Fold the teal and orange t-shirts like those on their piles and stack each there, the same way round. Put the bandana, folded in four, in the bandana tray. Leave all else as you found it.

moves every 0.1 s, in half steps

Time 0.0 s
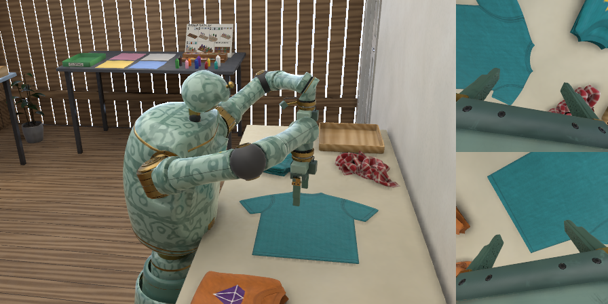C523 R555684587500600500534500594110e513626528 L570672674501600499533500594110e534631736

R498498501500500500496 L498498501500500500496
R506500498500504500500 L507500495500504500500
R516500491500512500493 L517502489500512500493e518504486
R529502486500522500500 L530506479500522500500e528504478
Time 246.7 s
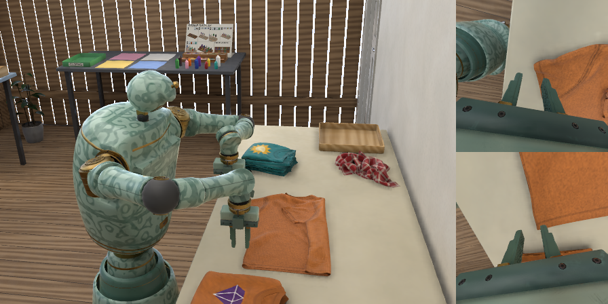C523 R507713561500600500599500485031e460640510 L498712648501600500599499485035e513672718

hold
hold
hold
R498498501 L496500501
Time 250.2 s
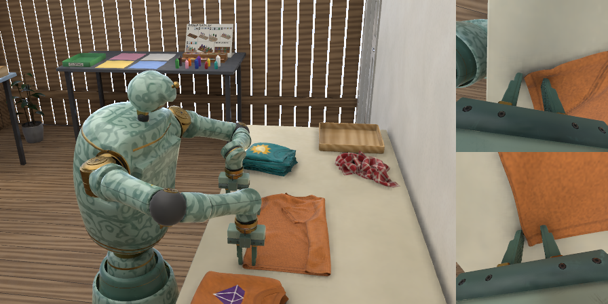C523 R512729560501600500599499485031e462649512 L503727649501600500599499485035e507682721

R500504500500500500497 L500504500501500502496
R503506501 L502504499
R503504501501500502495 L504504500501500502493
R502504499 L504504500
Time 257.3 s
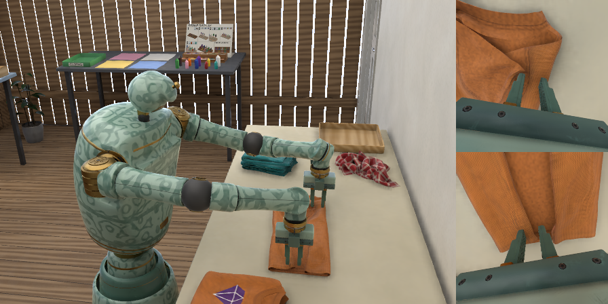C523 R547726555499600500599501485024e479654539 L579723639499600500599501485026e521677681

R509476496499500498504 L509474494
R503454497 L503454492
R500436496 L500440489500502500503
R499442496500506500500 L497446488500506500500
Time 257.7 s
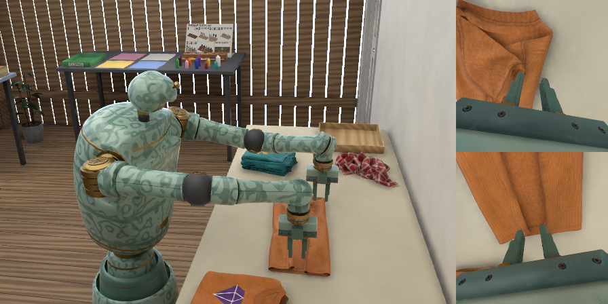C523 R549717554500600500599500485028e479650539 L581714637500600499599500485030e523672679

R495458498501512502503 L494462485500512500500
R487472501501520502500 L489478478500520500500
R477480503500528500500 L483486468500528500500
R465484503500534500500 L476490460500532500500
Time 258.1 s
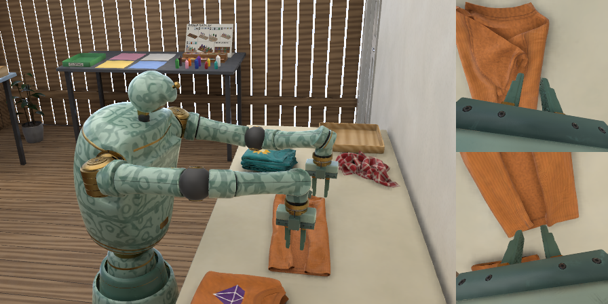C523 R547710554500600500596500470031e477645536 L579708632500600500596500471030e523670676

R457486506500534500500 L469490454500534500503
R452486509500534500500 L465492449500534500500
R446488511500534500503 L463492444500534500503
R442490512501532502500 L460494438500534500500
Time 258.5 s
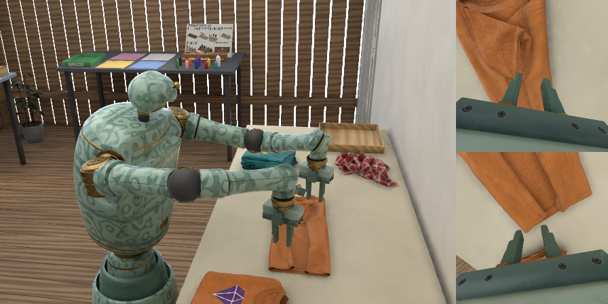C523 R537707556501600500585499447034e471640526 L572707621500600500585500447034e523671671

R441492515501532502500 L460494436500532500500
R441494515501534502500 L458496437500532500500
R443494514501534502500 L457496440500532500500
R448496514501532502500 L457496442498532501500
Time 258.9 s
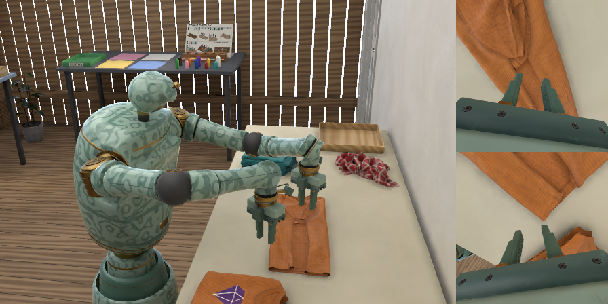C523 R525706558500600500569500427034e466638518 L563706607500600500569500428034e521671663

R454498514500532500503 L461496445499534503503
R458500514501534497500 L461500447499534503500
R461500516501534497500 L461500447499532503500
R461500516501532497500 L460500449497532503500e485506457
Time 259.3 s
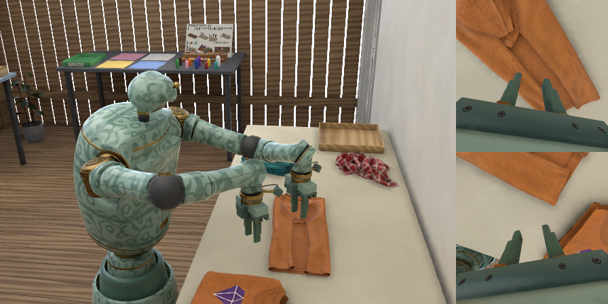C523 R515706561502600500549499413037e461638513 L555706595498600500549501413037e519671655

R462500513502532495500 L458500450498532505500e480506456
R462502513502532495500 L458502450498532505500
R464504512500532496500 L458502448499532503500
R465504514500532496500 L456504449499532503500
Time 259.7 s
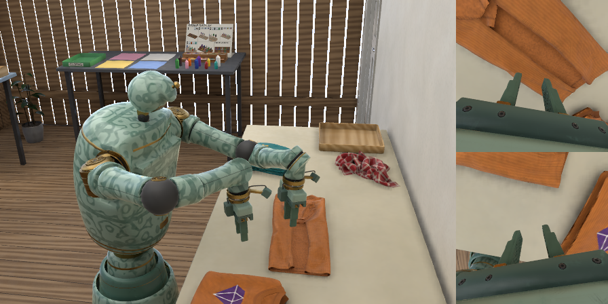C523 R508706564506600500526499403037e458640510 L546706584495600500526501404037e515672645

R465504514502532495503 L455504451500532504500
R464506512502532495500 L455504451498534505500e480490461
R466506512502534495500 L454504449497532503503e481486462
R467508513500534496500 L454506449497532503500
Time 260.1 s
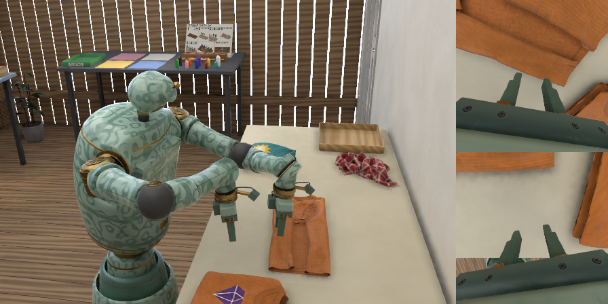C523 R500708567511599500501500400040e456642507 L536708573492600501502501400040e510670636

R468508513500530496500 L455506451497532503500
R476508510500524496500 L465506460499524503500
R483506505501518497500 L474504474499516503500
R491502504 L486500486498508501500
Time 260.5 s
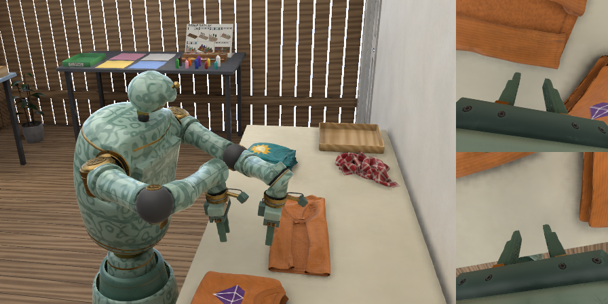C523 R495709569513599498482500402040e455643506 L529709564489599502483500401040e504668628

R496500501500502500500
L500498500500500500500
hold
hold
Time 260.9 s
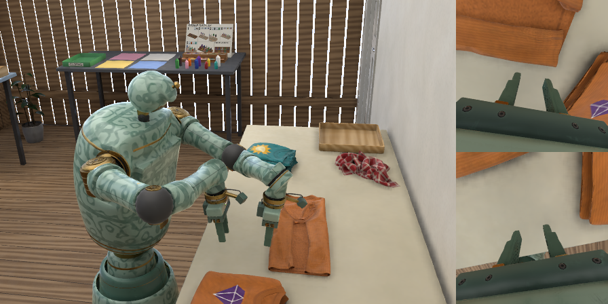C523 R494709569513599498481501402040e455644506 L528709564489599501482500402040e503667627

hold
B501500500
B503500500
B506500500
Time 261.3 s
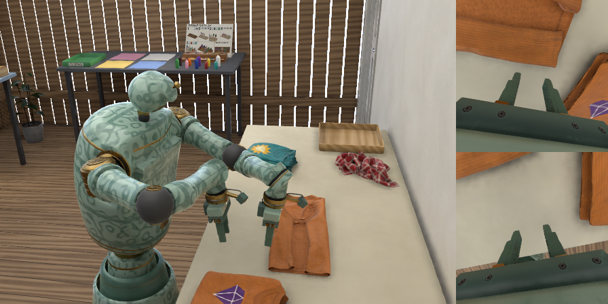C523 R495709569513599498481500402040e456644506 L529709563489599501482499402040e504667627

B508499500
B510499500
R498498501 B512500500
B514500500
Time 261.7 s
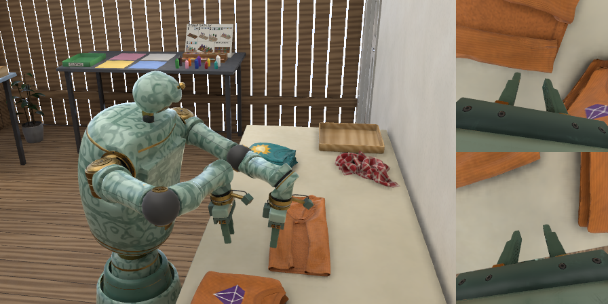C523 R500709567513599498481501402040e460644504 L534709562489599501482499402040e508667626

B517499500
B518499500
B519499500
B520499500
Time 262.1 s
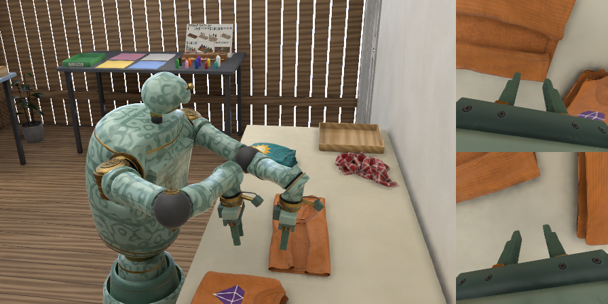C523 R507709564513599498481500402040e467644501 L541709558489599501482499402040e515667623

B521499499
B522499499
L498500501 B522499500
B522499500
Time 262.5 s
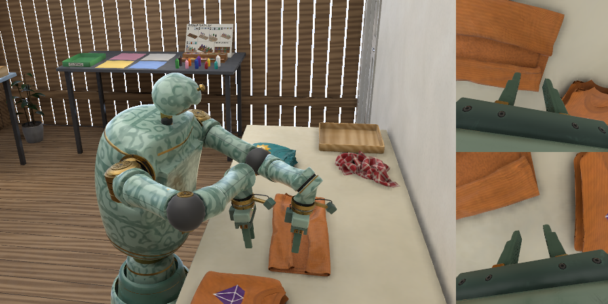C523 R516709560513599498481501402040e475643498 L550709555489599501482499402040e524667619

B522499500
B522499500
B521499500
B519499500
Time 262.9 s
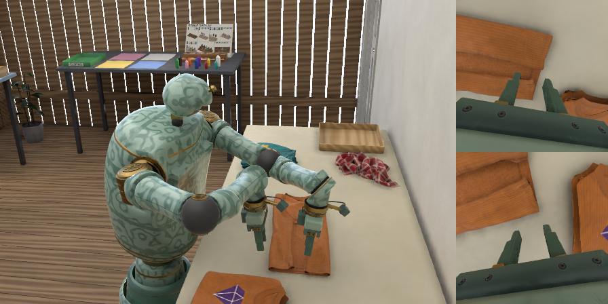C523 R524709556513599498481501402040e484643494 L558709551489599501482499402040e532667615

B518499500
B517500500
B516500500
B513499500
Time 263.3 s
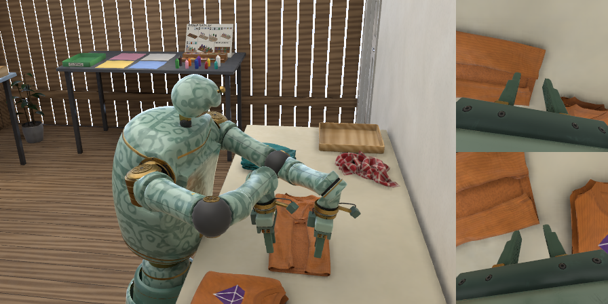C523 R531709554513599498481500402040e491644491 L565709549489599501482499402040e539667613

B511499500
B509500499
B507500499
B505500500
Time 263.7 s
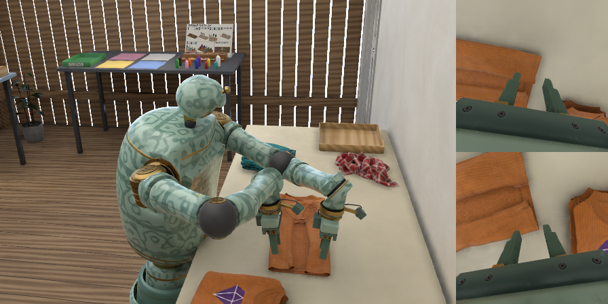C523 R534709552513599498481500402040e494643490 L568709547489599501482499402040e543667611

hold
hold
hold
R499512503504500499500 L498512501504500499500
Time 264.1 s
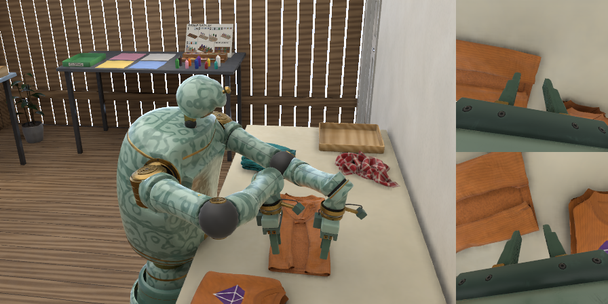C523 R534710552514599498481501402040e495643490 L568710547490599502482500402040e543667611

R502528506506500498500 L498526501506500500500
R500538506510500498500 L496536501510500498500
R500542506512500497500 L499540503512500497500
R500540504 L498538501507500497500
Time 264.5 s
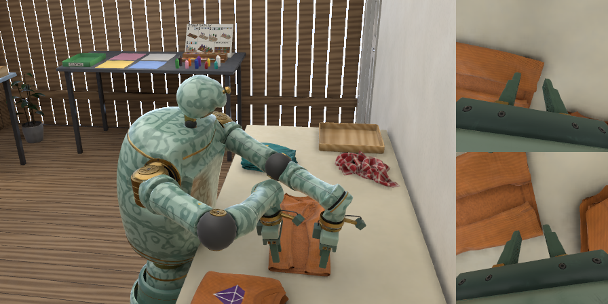C523 R535718553515599505481508402040e493650488 L568718547490599509482507402040e539667607

R501536502504500499500 L498532501504502499500
R501530504 L499528503
R501526502 L498522501
R499518503 L500516500
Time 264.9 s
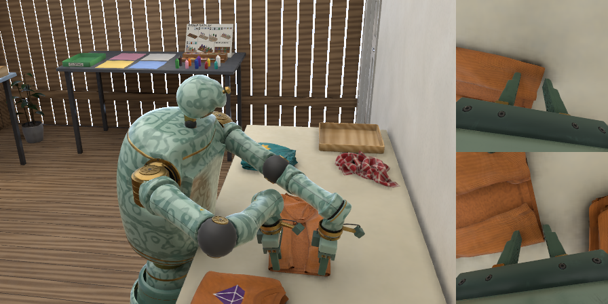C523 R535725554515599506481509402040e494655488 L568724547491599510481508402040e537668605

R498510501 L500508500
L500502500
R500500500 Le504498505
hold
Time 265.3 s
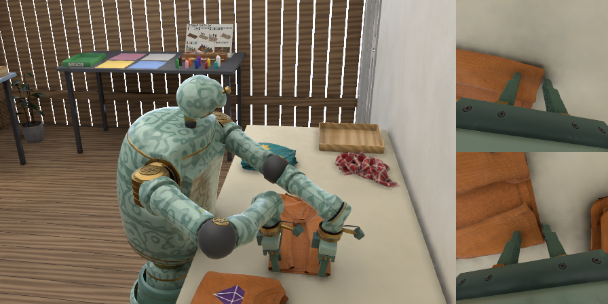C523 R535726554515599506481509402040e494656488 L568725547491599510481508402040e537668605

hold
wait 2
R498500501 L498500501
R498502501 L498502501
R498504501 L498504501500498500500
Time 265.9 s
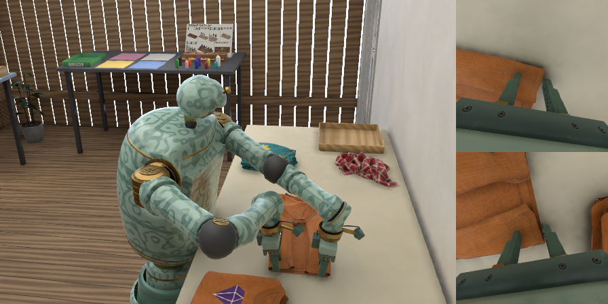C523 R535726554515599506481509402040e494656488 L568725547491599510481508402040e537668605

R500504500 L498504501
R500504500 L498504501
R500504500 L498504501
R501504502 L498506501
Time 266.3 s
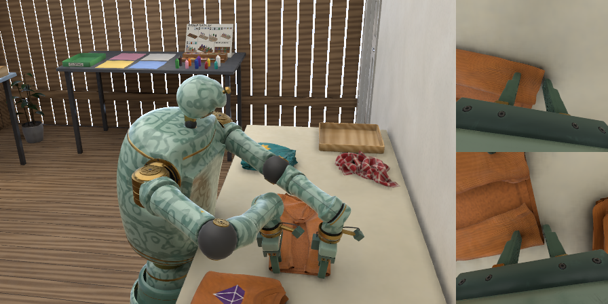C523 R535727554515599506481509402040e494657488 L568726547491599510482508402040e537669605

R501504502 L499506503
R500504500 L499504503
R500504500 L499504503
L498506501
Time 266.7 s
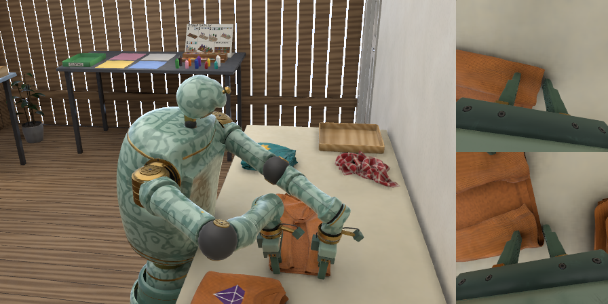C523 R535728554515599506481509402040e494657488 L568727547491599510482508402041e538670606

R500504500
hold
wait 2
L499504503
hold
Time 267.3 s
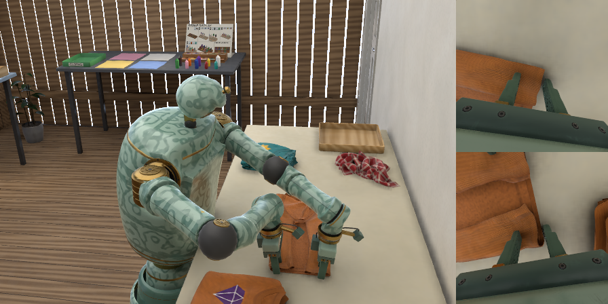C523 R535728554515599506481509402040e494657488 L568727547491599510482508402040e538670606

hold
R501504502502500499496 L499504503500500500496
L499506503502500499500
R500504504503500501496 L500506504503500501496
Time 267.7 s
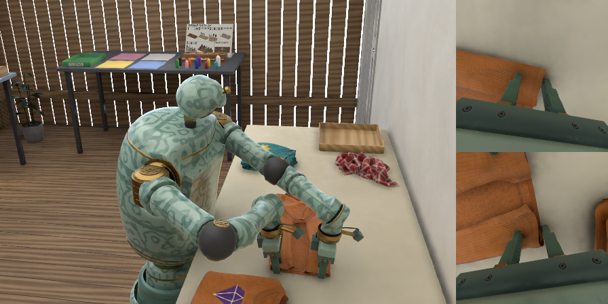C523 R535728554515599506481509402036e494658488 L568727547492599510482508402036e538670606

R500506506 L500506506504500500500
R500506506504500499495 L501506508504500500495
R501504508506500498500
R501504508504500500496 L501506508504500500496
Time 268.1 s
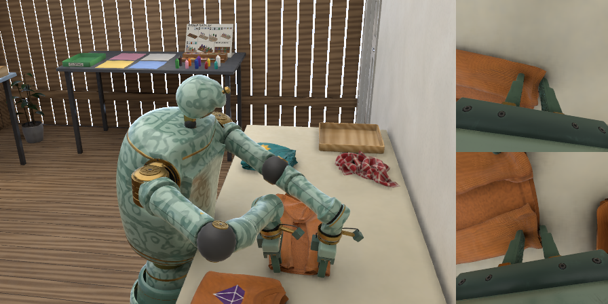C523 R535728554516598509481512402028e493658488 L568727548492599512481510402028e537669605

R499506509504498500500 L500506511506500500500
R501506508506498500496 L500506511506500500496
R501506508506500500500 L501506513
R501504508506500498500 L500506511504500500500
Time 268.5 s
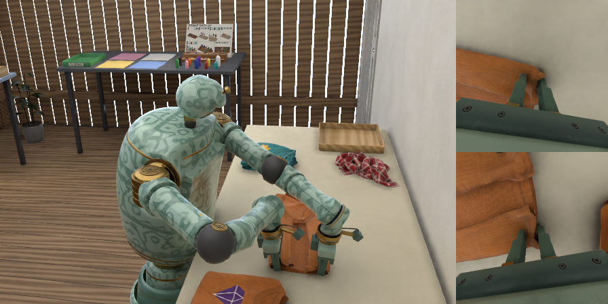C523 R535728555515598511482514403021e493659487 L568727549492599514481513403021e537669604

hold
hold
hold
R501504508503500501490 L501506508503498501490e506490504
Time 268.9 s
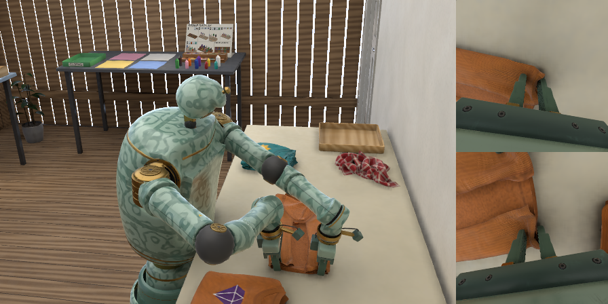C523 R535728555516598512482515403021e492659487 L568727549493599515481513403021e536669604

R501504508503500501490 L501506508503498501490e506490504
R501504504502500499494 L501504508503500501494e503496501
R500504500502500499494 L499506503503500501494e496502501
L498506501500500500500e500502500
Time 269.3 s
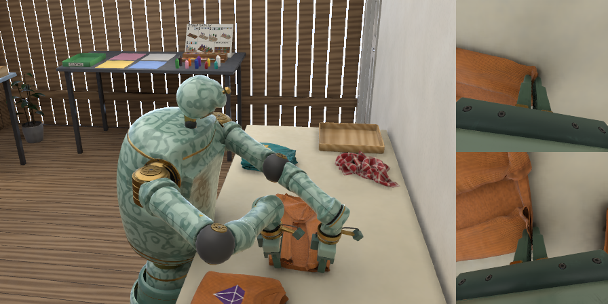C523 R536728557516598513482516403005e493660487 L568727550493598516482515403005e537667605

Le501502502
hold
R500504500500500500490 L498506501501500502490
hold
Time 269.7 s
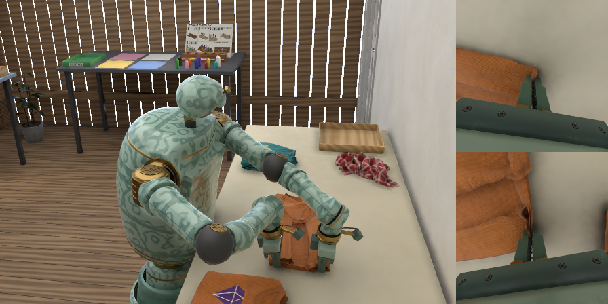C523 R536728557516598514482517403004e492660487 L568727550493598516482515403004e537666604

hold
hold
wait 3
R498498501498500501500 L501498502
R500490504496500500500 L501490504498498501500
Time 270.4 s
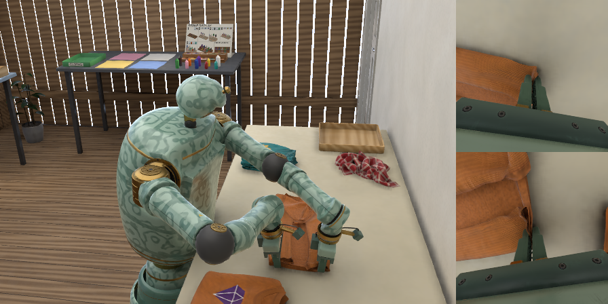C523 R536727557516598513482516403004e492659487 L568726550492598516482515403004e537666604

R500478511494502500500 L502480510496498501500
R500468515494502500500 L502470516494500502500
R501462519494500502500 L502462521
R503460523496500501500 L503458525497500503500
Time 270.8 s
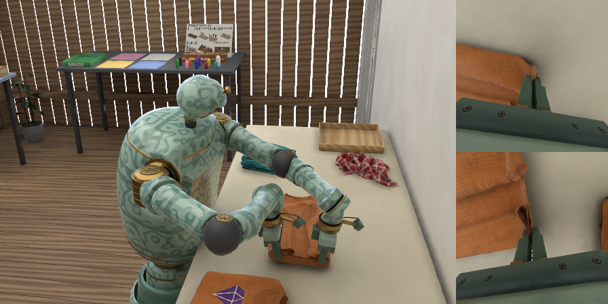C523 R536720560515598509481512402004e496655490 L568719553492599513482512402004e545667613

R503456529496500501500 L505454528496500501500
R503452533496500501500 L505450535496500501500
R504454537496500500500 L506452541
R506456541 L506456543499500503500
